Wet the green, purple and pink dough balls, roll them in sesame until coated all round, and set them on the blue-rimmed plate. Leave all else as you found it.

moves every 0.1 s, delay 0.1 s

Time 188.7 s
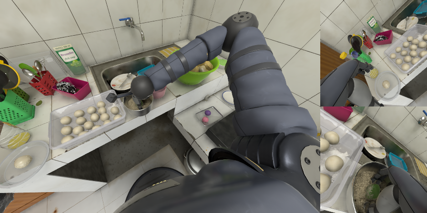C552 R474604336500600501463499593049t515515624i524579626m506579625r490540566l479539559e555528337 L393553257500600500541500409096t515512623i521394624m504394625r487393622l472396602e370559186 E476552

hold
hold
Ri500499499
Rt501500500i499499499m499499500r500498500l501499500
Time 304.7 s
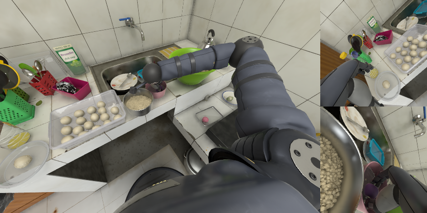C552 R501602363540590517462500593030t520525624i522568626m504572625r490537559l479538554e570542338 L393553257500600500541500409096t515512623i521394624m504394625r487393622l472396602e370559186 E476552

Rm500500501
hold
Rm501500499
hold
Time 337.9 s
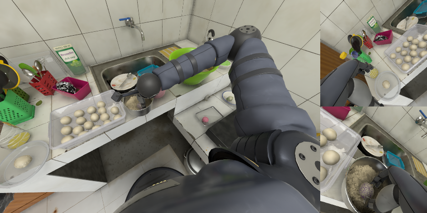C552 R480602335504600501462500593032t520525625i521567626m504575625r491538559l479538554e562535338 L393553257500600500541500409096t515512623i521394624m504394625r487393622l472396602e370559186 E476552

R502507503505500487500
R502507503505500488500
R501504504504500490500
R498499505502500495500
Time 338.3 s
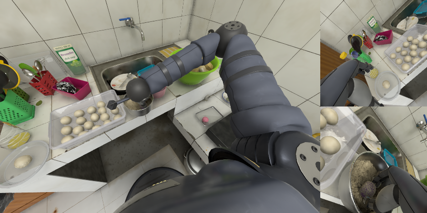C552 R482604336524597510462500593031t520525625i521567626m504575625r491538559l479538554e551533339 L394553257500600500541500409096t515512623i521394624m504394625r487393622l472396602e370559186 E476552

R495494505500500500500
R492492503499500504500
R491492501498500506500
R491494499498500506500e501497499
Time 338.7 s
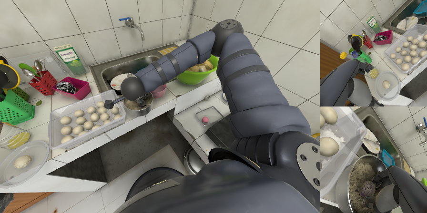C552 R480602338526596510462500593031t520525625i521567626m504575625r491538559l479538554e549532339 L394553257500600500541500409096t515512623i521394624m504394625r487393622l472396602e370559186 E476552

R490497497498500505500
R490499497498500505500
R491501497497500506500
R493502497497500507500
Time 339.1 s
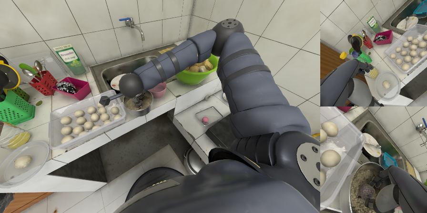C552 R475601337518598507462500593031t520525625i521567626m504575625r491538559l479538554e549532339 L393553257500600500541500409096t515512623i521394624m504394625r487393622l472396602e370559186 E476552

R494503496498500507500
R495505495498500506500
R495505496497500506500
R496504497497500506500
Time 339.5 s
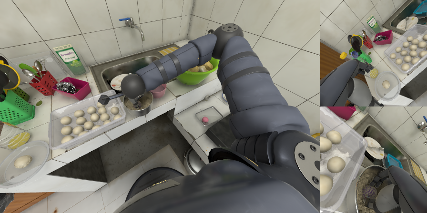C552 R472603335508600504462500593031t520525625i521567626m504575625r491538559l479538554e551535339 L393553257500600500541500409096t515512623i521394624m504394625r487393622l472396602e370559186 E476552

R497504497497500507500
R497503497497500508500
R497502497497500507500
R498501499498500504500
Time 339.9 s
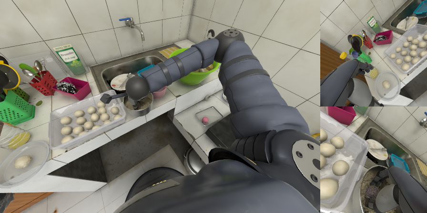C552 R470604334497600499462500593031t520525625i521567626m504575625r491538559l479538554e555538340 L393553257500600500541500409096t515512623i521394624m504394625r487393622l472396602e370559186 E476552

hold
hold
hold
hold
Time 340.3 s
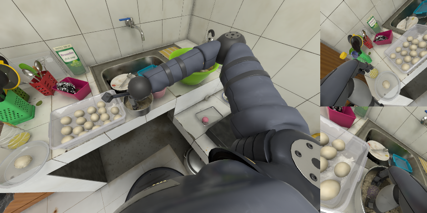C552 R469604333494600497462500593031t520525625i521567626m504575625r491538559l479538554e556539340 L393553257500600500541500409096t515512623i521394624m504394625r487393622l472396602e370559186 E476552

hold
hold
hold
hold
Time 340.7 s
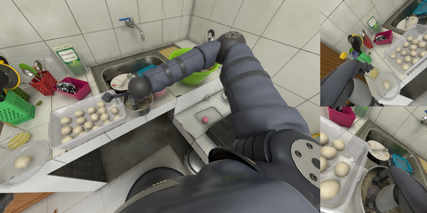C552 R469604333494600497462500593031t520525625i521567626m504575625r491538559l479538554e556539340 L393553257500600500541500409096t515512623i521394624m504394625r487393622l472396602e370559186 E476552

hold
hold
hold
hold
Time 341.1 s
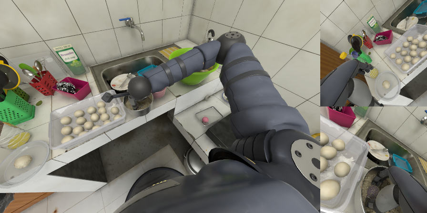C552 R469604333494600497462500593031t520525625i521567626m504575625r491538559l479538554e556539340 L393553257500600500541500409096t515512623i521394624m504394625r487393622l472396602e370559186 E476552

hold
hold
hold
hold
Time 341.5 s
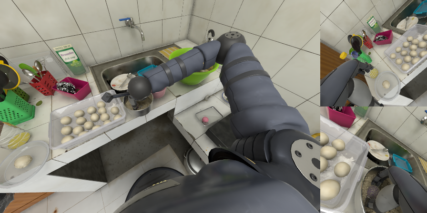C552 R469604333494600497462500593031t520525625i521567626m504575625r491538559l479538554e556539340 L393553257500600500541500409096t515512623i521394624m504394625r487393622l472396602e370559186 E476552

hold
hold
hold
Rm500491501
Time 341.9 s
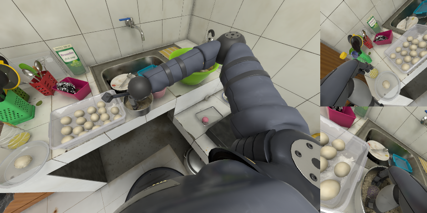C552 R469604333494600497462500593031t520525625i521567626m504575625r491538559l479538554e556539340 L393553257500600500541500409096t515512623i521394624m504394625r487393622l472396602e370559186 E476552

hold
Rm500491500
Rm500494499
hold
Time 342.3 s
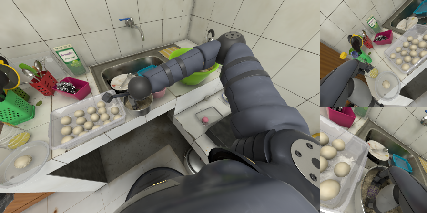C552 R469604333494600497462500593027t520525625i521566626m504568626r491538559l479538554e556539340 L393553257500600500541500409096t515512623i521394624m504394625r487393622l472396602e370559186 E476552

hold
hold
hold
hold
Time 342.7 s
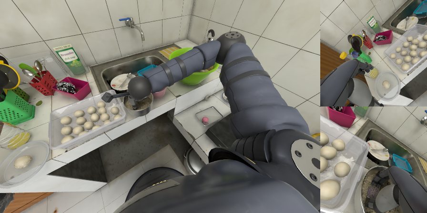C552 R469604333494600497462500593026t521525625i521566625m504565626r491538559l479538554e556539340 L393553257500600500541500409096t515512623i521394624m504394625r487393622l472396602e370559186 E476552

hold
hold
hold
hold
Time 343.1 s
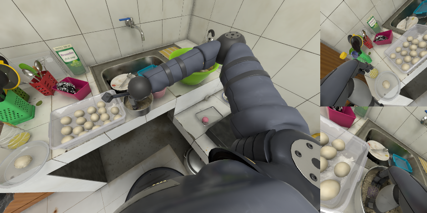C552 R469604333494600497462500593026t521525625i521566625m504565626r491538559l479538554e556539340 L393553257500600500541500409096t515512623i521394624m504394625r487393622l472396602e370559186 E476552

hold
hold
hold
hold
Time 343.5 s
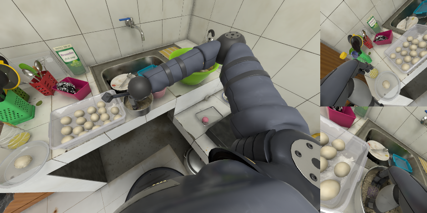C552 R469604333494600497462500593025t521525625i521566625m504565626r491538559l479538554e556539340 L393553257500600500541500409096t515512623i521394624m504394625r487393622l472396602e370559186 E476552

R502491500
R505480500501500498500e503484497
R509471501503500495500e502476495
R511467500503500493500e502475494
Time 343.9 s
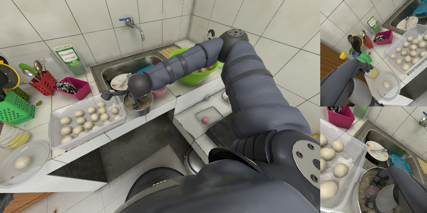C552 R470600333495600498462500593025t521525625i521566625m504565626r491538559l479538554e557536339 L394553257500600500541500409096t515512623i521394624m504394625r487393622l472396602e370559186 E476552

R509469500502500495500
R505475501501500497500
R502486501
R500496500500500499500
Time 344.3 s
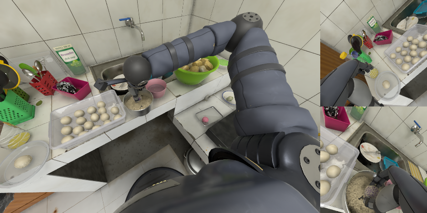C552 R474587334502600501462500593025t521525625i521566625m504565626r491538559l479538554e559527337 L394553257500600500541500409096t515512623i521394624m504394625r487393622l472396602e370559186 E476552

R500500500
hold
hold
hold
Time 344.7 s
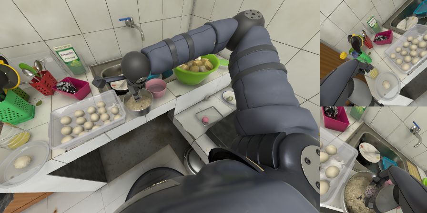C552 R474586334503600501462500593025t521525625i521566625m504565626r491538559l479538554e558527337 L393553257500600500541500409096t515512623i521394624m504394625r487393622l472396602e370559186 E476552

hold
hold
hold
hold
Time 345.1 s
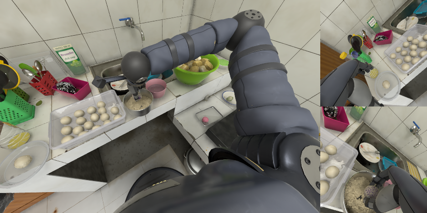C552 R474586334503600501462500593025t521525625i521566625m504565625r491538559l479538554e558527337 L393553257500600500541500409096t515512623i521394624m504394625r487393622l472396602e370559186 E476552

hold
hold
hold
hold
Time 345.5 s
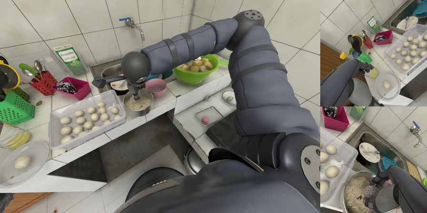C552 R474586334503600501462500593025t521525625i521566625m504565625r491538559l479538554e558527337 L393553257500600500541500409096t515512623i521394624m504394625r487393622l472396602e370559186 E476552

hold
hold
hold
hold
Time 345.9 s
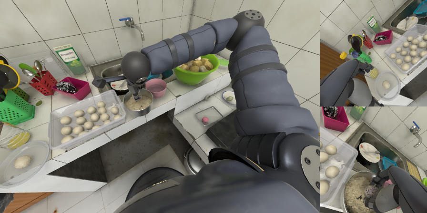C552 R474586334503600501462500593025t521525625i521566625m504565625r491538559l479538554e558527337 L393553257500600500541500409096t515512623i521394624m504394625r487393622l472396602e370559186 E476552

hold
hold
hold
hold
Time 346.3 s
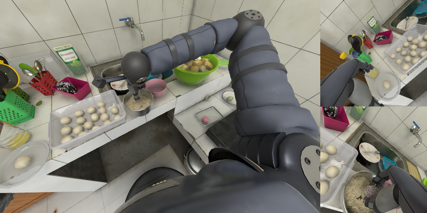C552 R474586334503600501462500593025t521525625i521566625m504565625r491538559l479538554e558527337 L393553257500600500541500409096t515512623i521394624m504394625r487393622l472396602e370559186 E476552

hold
hold
hold
hold
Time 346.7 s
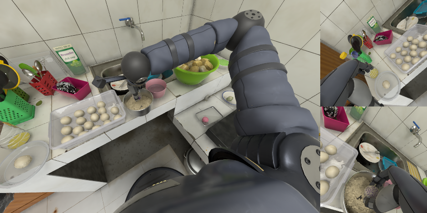C552 R474586334503600501462500593025t521525625i521566625m504565625r491538559l479538554e558527337 L393553257500600500541500409096t515512623i521394624m504394625r487393622l472396602e370559186 E476552

hold
hold
hold
hold
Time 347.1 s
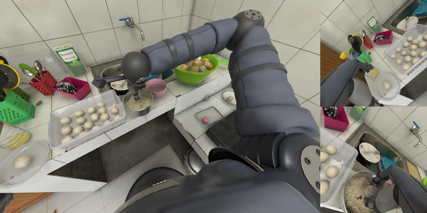C552 R474586334503600501462500593025t521525625i521566625m504565625r491538559l479538554e558527337 L393553257500600500541500409096t515512623i521394624m504394625r487393622l472396602e370559186 E476552

hold
hold
hold
hold
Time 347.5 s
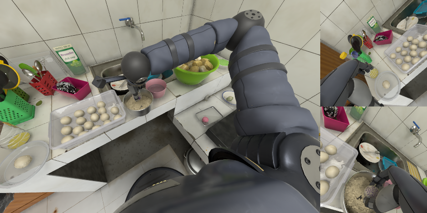C552 R474586334503600501462500593025t521525625i521566625m504565625r491538559l479538554e558527337 L393553257500600500541500409096t515512623i521394624m504394625r487393622l472396602e370559186 E476552

hold
hold
hold
hold
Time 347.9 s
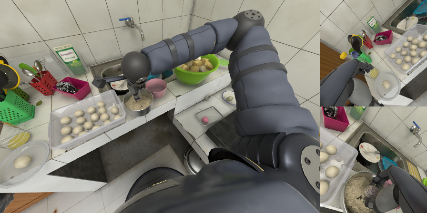C552 R474586334503600501462500593025t521525625i521566625m504565625r491538559l479538554e558527337 L393553257500600500541500409096t515512623i521394624m504394625r487393622l472396602e370559186 E476552

hold
hold
hold
hold
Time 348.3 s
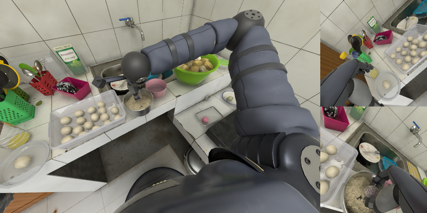C552 R474586334503600501462500593025t521525625i521566625m504565625r491538559l479538554e558527337 L393553257500600500541500409096t515512623i521394624m504394625r487393622l472396602e370559186 E476552

hold
hold
hold
hold
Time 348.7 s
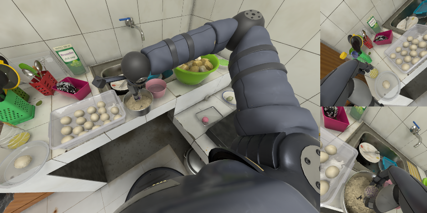C552 R474586334503600501462500593025t521525625i521566625m504564625r491538559l479538554e558527337 L393553257500600500541500409096t515512623i521394624m504394625r487393622l472396602e370559186 E476552

hold
hold
hold
hold
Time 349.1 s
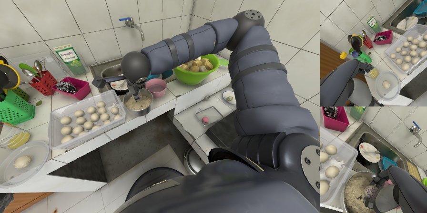C552 R474586334503600501462500593025t521525625i521566625m504564625r491538559l479538554e558527337 L393553257500600500541500409096t515512623i521394624m504394625r487393622l472396602e370559186 E476552

hold
hold
hold
hold
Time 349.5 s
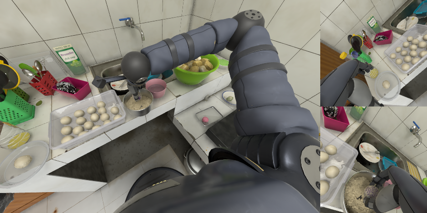C552 R474586334503600501462500593025t521525625i521566625m504564625r491538559l479538554e558527337 L393553257500600500541500409096t515512623i521394624m504394625r487393622l472396602e370559186 E476552

hold
hold
hold
hold
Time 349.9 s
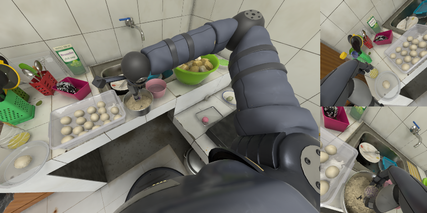C552 R474586334503600501462500593025t521525625i521566625m504564625r491538559l479538554e558527337 L393553257500600500541500409096t515512623i521394624m504394625r487393622l472396602e370559186 E476552

hold
hold
hold
hold
